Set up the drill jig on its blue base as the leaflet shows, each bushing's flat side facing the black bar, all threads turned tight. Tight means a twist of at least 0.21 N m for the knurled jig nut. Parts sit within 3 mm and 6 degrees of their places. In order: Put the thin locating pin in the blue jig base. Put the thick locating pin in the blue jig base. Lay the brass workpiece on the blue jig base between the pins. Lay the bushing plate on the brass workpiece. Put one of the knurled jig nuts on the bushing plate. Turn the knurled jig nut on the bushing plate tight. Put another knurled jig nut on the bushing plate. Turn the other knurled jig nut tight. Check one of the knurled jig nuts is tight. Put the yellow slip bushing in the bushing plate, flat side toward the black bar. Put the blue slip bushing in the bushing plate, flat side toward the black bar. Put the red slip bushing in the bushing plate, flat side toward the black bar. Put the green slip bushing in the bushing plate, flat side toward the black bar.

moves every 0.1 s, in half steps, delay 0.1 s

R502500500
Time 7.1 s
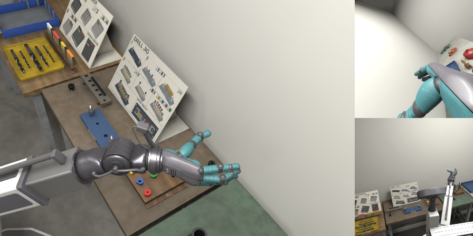C546 R540647366585496553553497415093t515490622i521603619m504605623r487605619l472601598e462666363

R502498500
R502490500e500490500
R502478502e500478502
R502468502e500466500
R502460502e500458500
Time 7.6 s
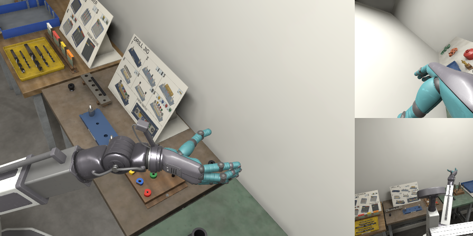C546 R540644366585496553553497415093t515490622i521603619m504605623r487605619l472601598e462662363

R502450500e500450500
R500446500e500446500
R500450500e500450500
R502450502e500450500
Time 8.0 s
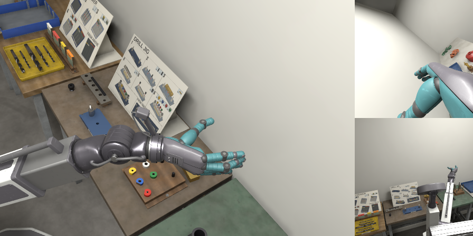C546 R540633365585496553553497415093t515490622i521603619m504605623r487605619l472601598e462651363

R504456501e502454502
R502458502e500456502
R502458500e500456500
R502456500e500456500
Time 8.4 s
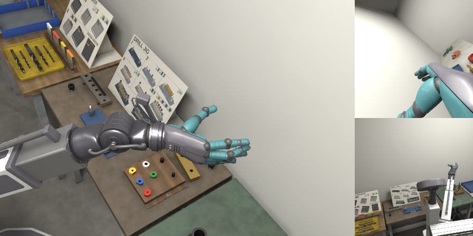C546 R540623366585496553553497415093t515490622i521603619m504605623r487605619l472601598e462641363

R502458500e500458500
R502464502e500462500
R502458502e500458500
R502462502e500460500
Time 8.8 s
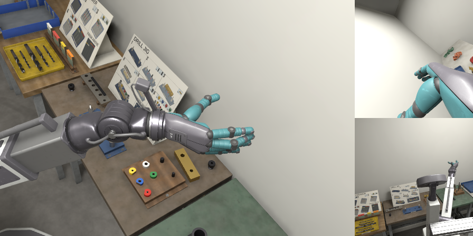C546 R540615366585496553553497415093t515490622i521603619m504605623r487605619l472601598e462633363

R502458500e500458500
R502458500e500456500
R502456500e500454500
R502456502e500454500
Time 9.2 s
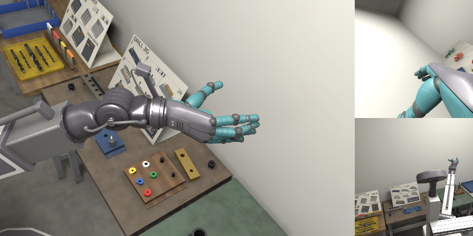C546 R540606365585496553553497415093t515490622i521603619m504605623r487605619l472601598e462624363

R502454502e500454500
R502460502e500458500
R502462500e500462500
R502466500e500464500
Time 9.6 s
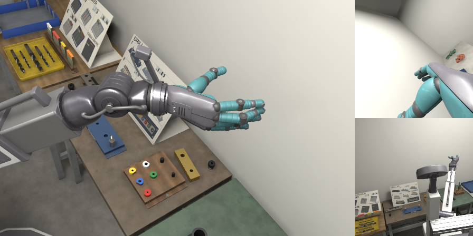C546 R540597366585496553553497415093t515490622i521603619m504605623r487605619l472601598e462615363

R502472500e500470498
R502484502
hold
hold
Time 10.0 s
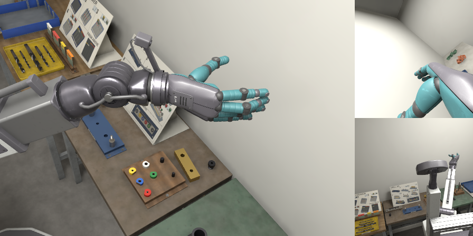C546 R540593366585496553553497415093t515490622i521603619m504605623r487605619l472601598e462611363

hold
hold
hold
B501494500
B503480500
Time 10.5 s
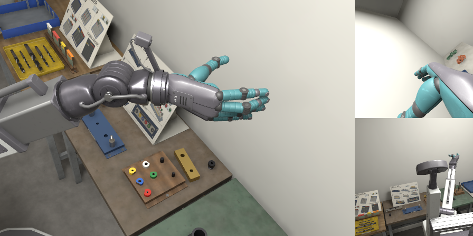C546 R540592366585496553553497415093t515490622i521603619m504605623r487605619l472601598e462611363

B506464500
R510504488 B508451500
B509445501
B509443501
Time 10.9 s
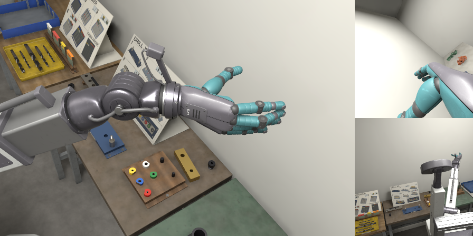C546 R550592353585496553553497415093t515490622i521603619m504605623r487605619l472601598e473611347

B508449500
B507460500
B504474500
hold
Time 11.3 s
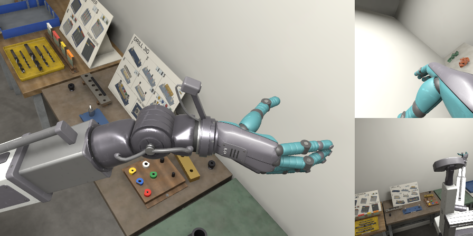C546 R562593336585496553553497415093t515490622i521603619m504605623r487605619l472602598e483611334

hold
hold
hold
hold
